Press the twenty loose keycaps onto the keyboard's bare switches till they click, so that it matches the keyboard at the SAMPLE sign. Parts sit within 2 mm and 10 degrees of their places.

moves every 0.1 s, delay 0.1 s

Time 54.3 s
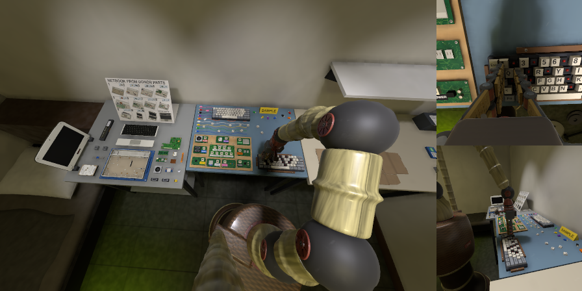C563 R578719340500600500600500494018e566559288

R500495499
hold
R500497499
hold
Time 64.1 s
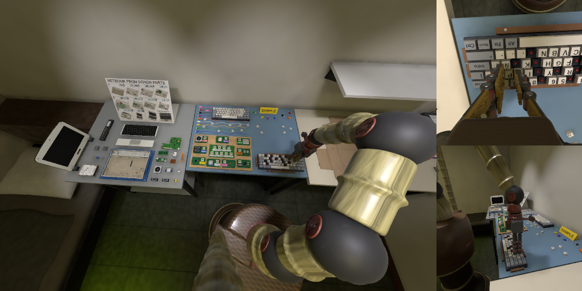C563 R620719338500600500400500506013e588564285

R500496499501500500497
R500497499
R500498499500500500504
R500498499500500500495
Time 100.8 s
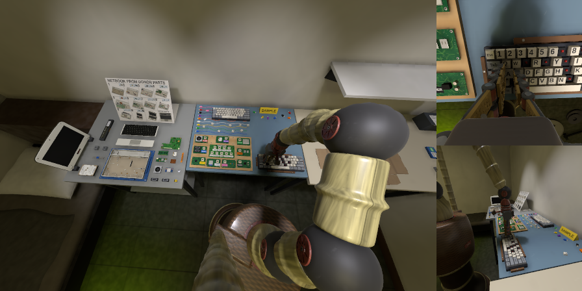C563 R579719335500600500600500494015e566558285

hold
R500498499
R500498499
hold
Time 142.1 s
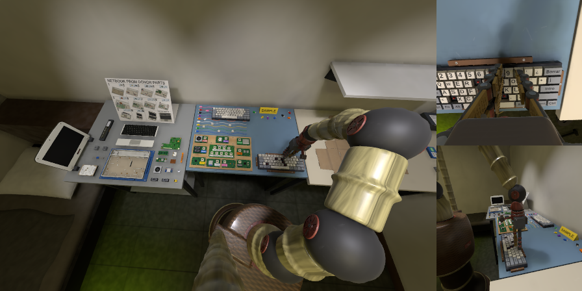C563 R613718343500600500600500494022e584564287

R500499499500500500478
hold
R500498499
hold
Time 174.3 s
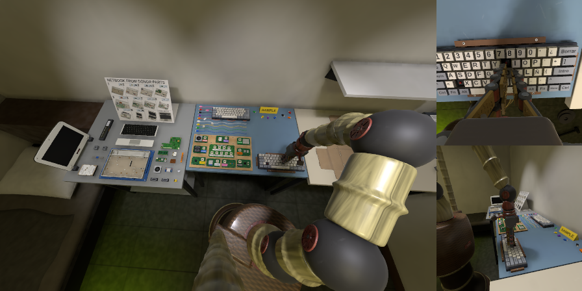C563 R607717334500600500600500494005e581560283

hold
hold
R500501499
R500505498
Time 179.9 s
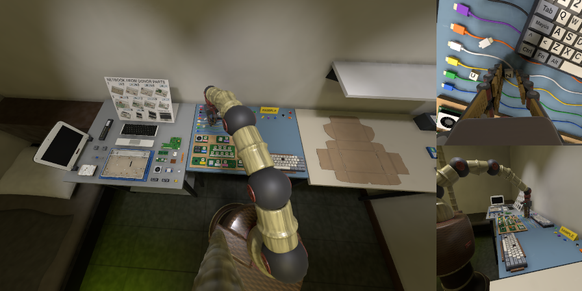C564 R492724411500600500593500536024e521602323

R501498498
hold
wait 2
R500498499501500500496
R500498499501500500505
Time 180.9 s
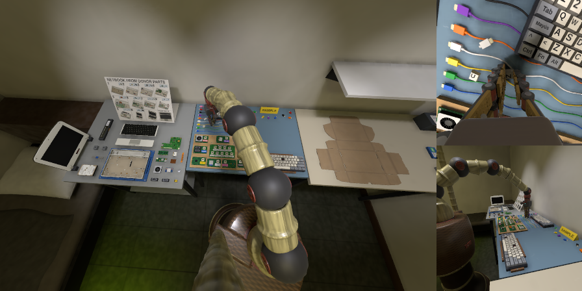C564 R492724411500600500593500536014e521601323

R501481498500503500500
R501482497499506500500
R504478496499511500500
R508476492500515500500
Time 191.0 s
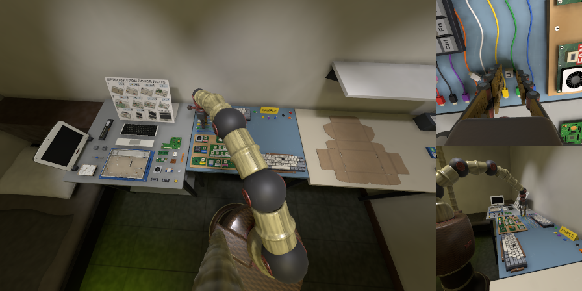C564 R476724404500600500485500401026e513602320

hold
hold
R500498499
hold
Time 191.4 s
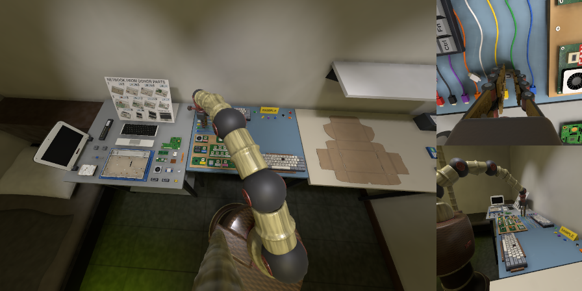C564 R476724405500600500485500401015e513602320

R500498498500500500495
hold
hold
R501498499
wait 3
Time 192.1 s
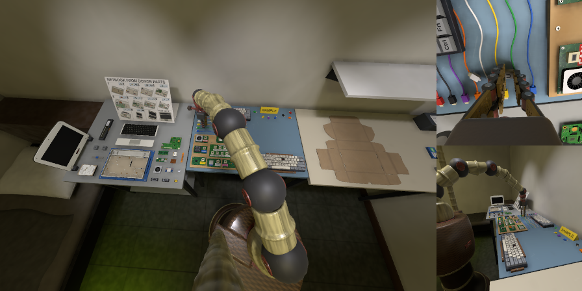C564 R476724405500600500485500401014e513602320

R500492498
R500485498
R501480499
R502480498
R505477496
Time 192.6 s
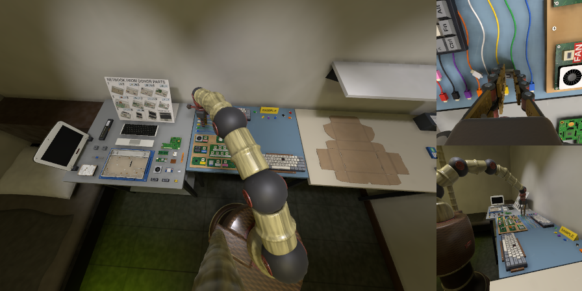C564 R476719404500600500485500401014e513597318

R509475494
R516478490500499500500
R524484486
R534491481499499500500
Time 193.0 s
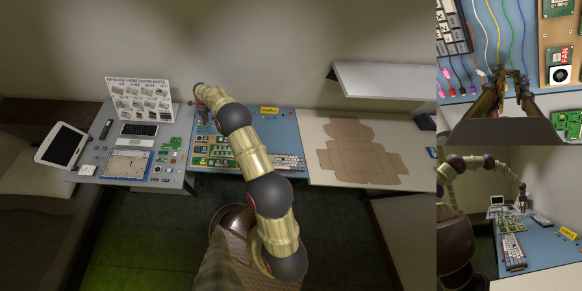C564 R481710402500600501486501401014e518588315

R542494478
R549497474500499500500
R553497473
R555498471500499499500
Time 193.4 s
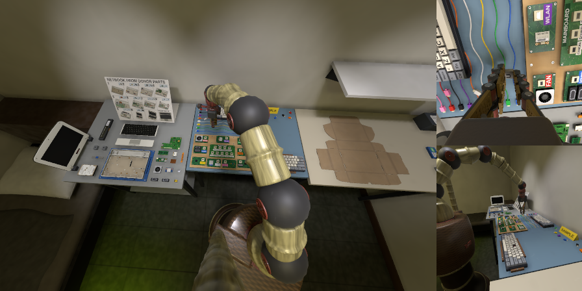C564 R500709392499600501487501401014e528576309

R554498471499499499500
R554498471499499499500
R554498472
R554499471500499499500
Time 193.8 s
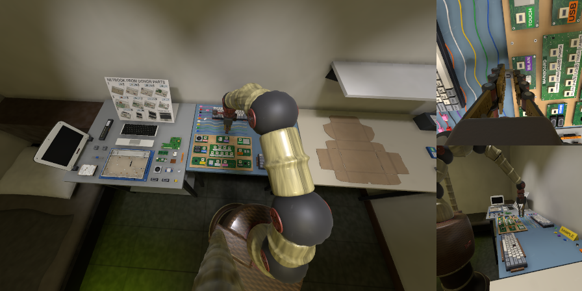C563 R523709381499600500488500401014e539567302

R554498471
R555498471499499499500
R555498472499499499500
R554499472
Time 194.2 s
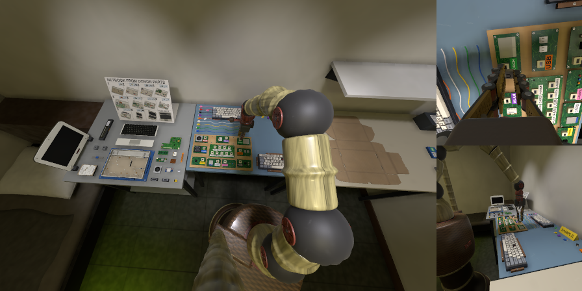C563 R546709369499600500490500401014e551561296

R554498472500499499500
R555498471500498499500
R555498471
R554499472
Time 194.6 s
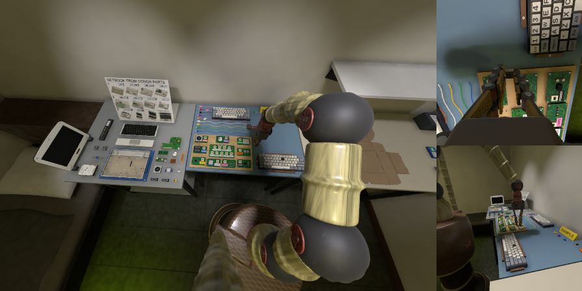C563 R569709357499600501491501400014e562558289

R554499472499499499500
R552499473
R549499475500499499500
R542501479
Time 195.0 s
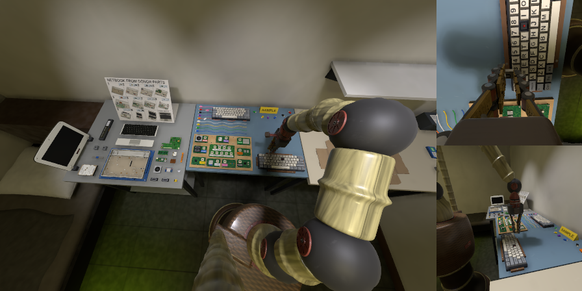C563 R591709346499600500492500400014e572556284

R535504482
R525509487499499499500
R517512491
R510511495
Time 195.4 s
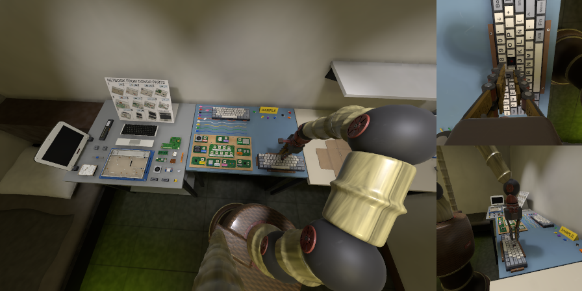C563 R604712339499600500494500400014e579558284

R505507497
R501503498
hold
hold
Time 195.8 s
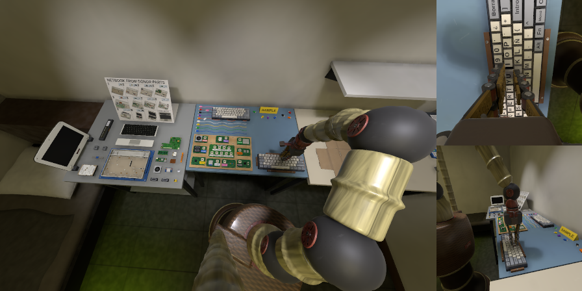C563 R606715338500600500494500400014e580560284

hold
R501500499
R501502499
R501504499
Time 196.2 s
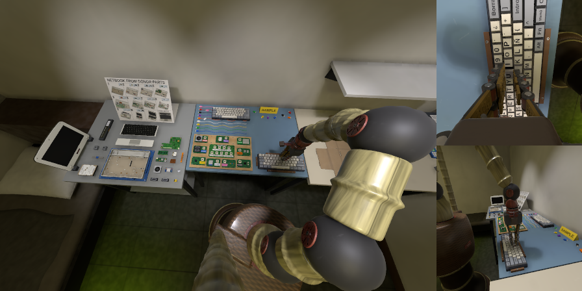C563 R606716338500600500494500400014e580560285

R501504499
R500502499
R500501499501499500510
R500500499501499500505
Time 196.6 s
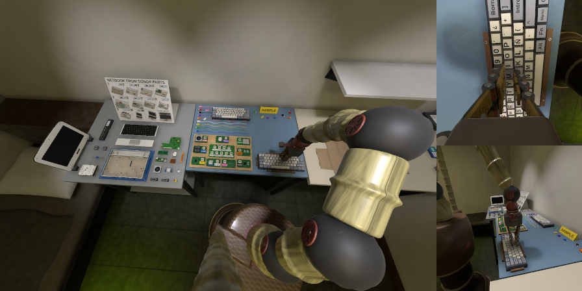C563 R606718338500600500494500400014e581561286

R501499499500500500500
hold
hold
hold
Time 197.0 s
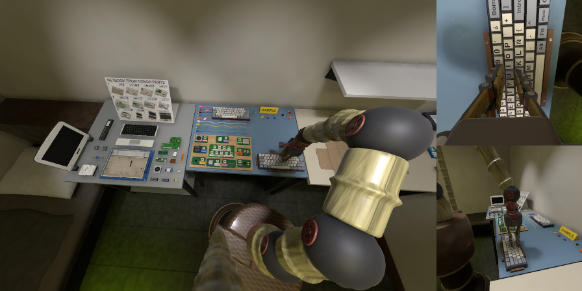C563 R606718339500600500494500400020e581561286

R500498498500500500490
R500497498
R500495499
hold
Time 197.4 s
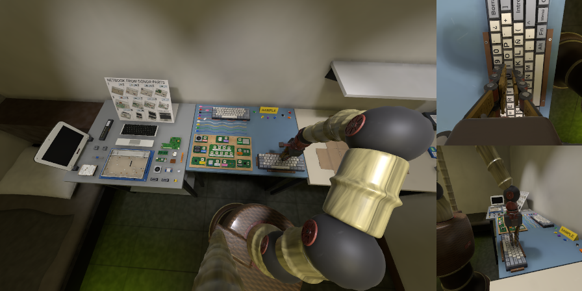C563 R606717338500600500494500400009e580561286

R500497499
R500498499501500500491
hold
R500499498500500500500
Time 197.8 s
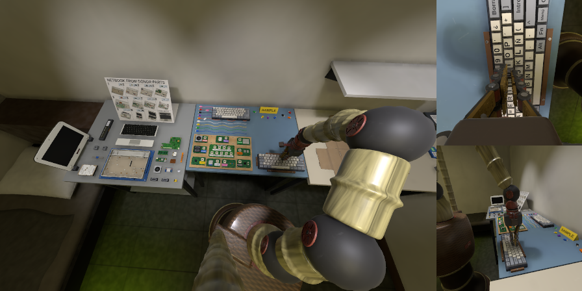C563 R606717338500600500494500400000e580561285

hold
hold
R501502500
R501507499
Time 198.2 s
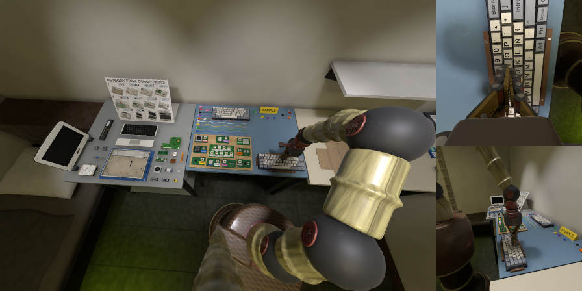C563 R606718339500600500494500400000e581561286

R500509499
R500509498
R500509498
hold
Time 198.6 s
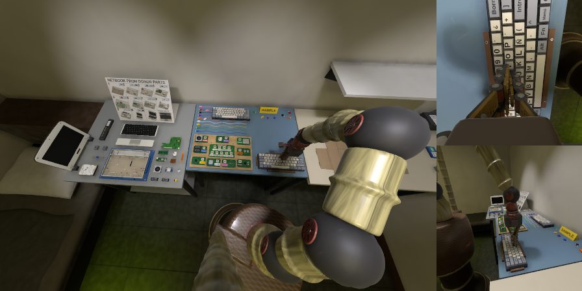C563 R607719340500600501494501400000e582562288

hold
R500501498
R500493497500500500540
R500485497500500500540
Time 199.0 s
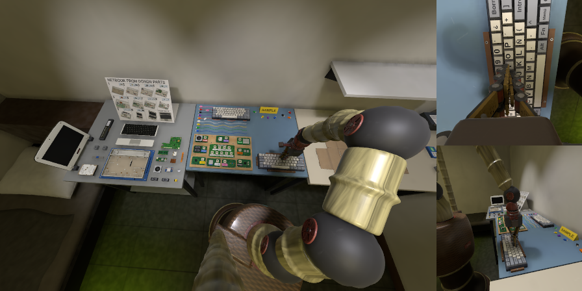C563 R606718338500600500494500400000e581562286

R499477497500500500540
R499469497501500500540
R499464496500500500540
R498463494500500500540
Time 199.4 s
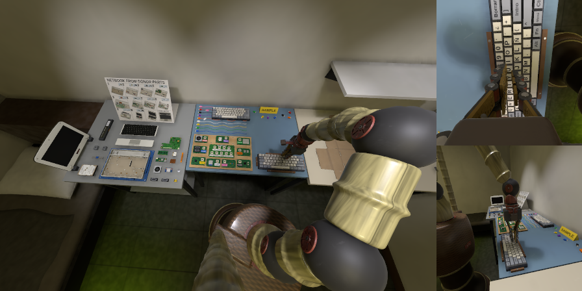C563 R606707338500600500494500400016e577554279

R497464492500500500540
R494465487499500501540
R493465484499500501540
R492467482500500500540
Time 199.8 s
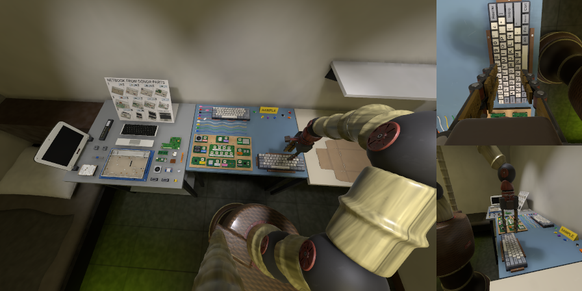C563 R603692333500600500494500400052e572545269

R492471482500500500540
R493478484499500501540
R495484488499500501540
R497490493500500500540
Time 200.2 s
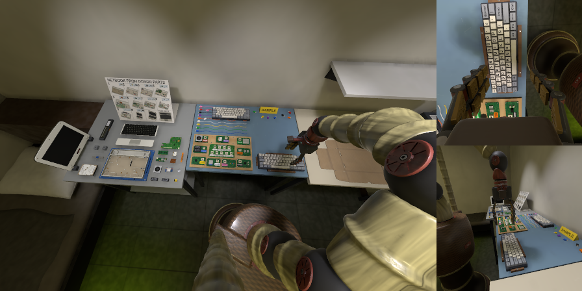C563 R600682328500600500494500400087e567540259

R499493495500500500540
R499496497499500500536
R500498498
hold
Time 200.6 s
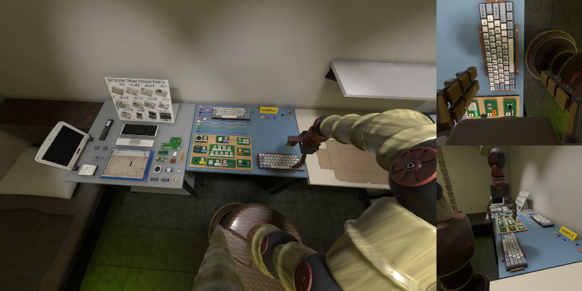C563 R600681326500600500494500400122e566539258

hold
hold
hold
hold
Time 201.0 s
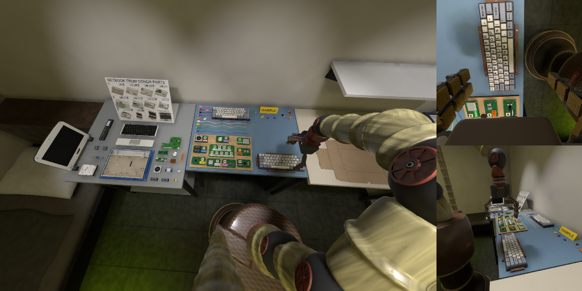C563 R600681326500600500494500400132e566539258

hold
hold
hold
hold
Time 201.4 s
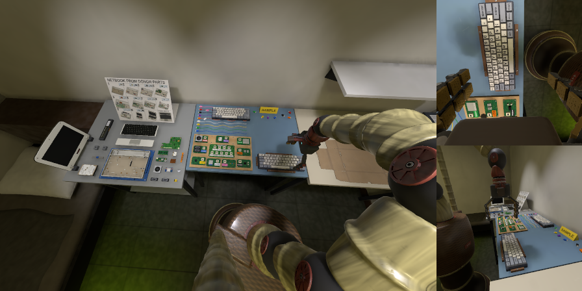C563 R600681326500600500494500400132e566539258

hold
hold
hold
hold
